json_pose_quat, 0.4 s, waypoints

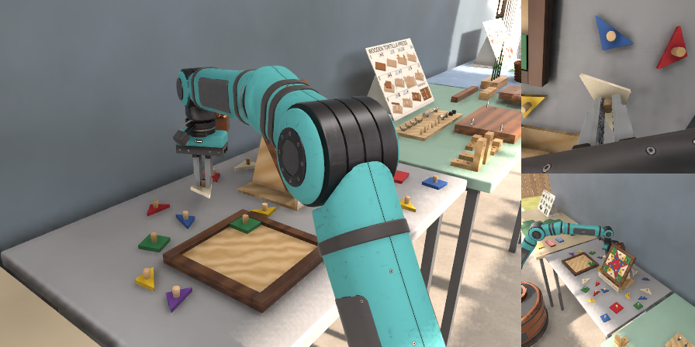R 473 -810 73, -1 0 -100, 99 -13 -1, 12. Base. Camera 284 209 526, 5 -92 -39, -100 -6 1
{"arm": {"position": [0.473, -0.810, 0.073], "rotation": [0.001, -0.752, -0.659, 0.003], "gripper": 0.012}, "base": [0.000, 0.000, 0.000]}

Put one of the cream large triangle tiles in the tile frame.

{"arm": {"position": [0.415, -0.663, 0.086], "rotation": [0.000, -0.825, -0.565, 0.004], "gripper": 0.000}}
